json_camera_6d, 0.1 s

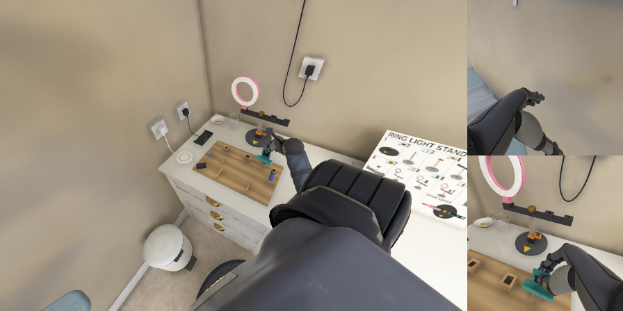R 170 -28 774, -41 40 82, 48 -67 57, 1, tips 15 38 124, 23 54 125, 7 54 125, -10 40 59, -21 40 54. L -625 278 124, -35 -14 93, 89 -34 29, 96, tips 15 12 123, 21 -106 124, 4 -106 125, -13 -107 122, -28 -104 102. Base. Head -42 49. Camera 704, 0 -65 -76
{"right": {"position": [0.170, -0.028, 0.774], "rotation": [-0.777, -0.625, -0.083, 0.477, -0.669, 0.570], "gripper": 0.001, "thumb": [0.015, 0.038, 0.124], "index": [0.023, 0.054, 0.125], "middle": [0.007, 0.054, 0.125], "ring": [-0.010, 0.040, 0.059], "little": [-0.021, 0.040, 0.054]}, "left": {"position": [-0.625, 0.278, 0.124], "rotation": [-0.276, -0.930, -0.242, 0.893, -0.341, 0.293], "gripper": 0.096, "thumb": [0.015, 0.012, 0.123], "index": [0.021, -0.106, 0.124], "middle": [0.004, -0.106, 0.125], "ring": [-0.013, -0.107, 0.122], "little": [-0.028, -0.104, 0.102]}, "base": [0.000, 0.000, 0.000], "head": [-0.732, 0.863]}

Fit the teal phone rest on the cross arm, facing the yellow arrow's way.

{"right": {"position": [0.170, -0.037, 0.763], "rotation": [-0.777, -0.625, -0.083, 0.477, -0.669, 0.571], "gripper": 0.000, "thumb": [0.017, 0.058, 0.116], "index": [0.022, 0.046, 0.122], "middle": [0.006, 0.044, 0.121], "ring": [-0.010, 0.040, 0.058], "little": [-0.021, 0.041, 0.052]}, "left": {"position": [-0.625, 0.279, 0.124], "rotation": [-0.276, -0.930, -0.242, 0.893, -0.341, 0.293], "gripper": 0.096, "thumb": [0.015, 0.012, 0.123], "index": [0.021, -0.106, 0.124], "middle": [0.004, -0.106, 0.125], "ring": [-0.013, -0.107, 0.122], "little": [-0.028, -0.104, 0.102]}, "base": [0.000, 0.000, 0.000], "head": [-0.731, 0.863]}
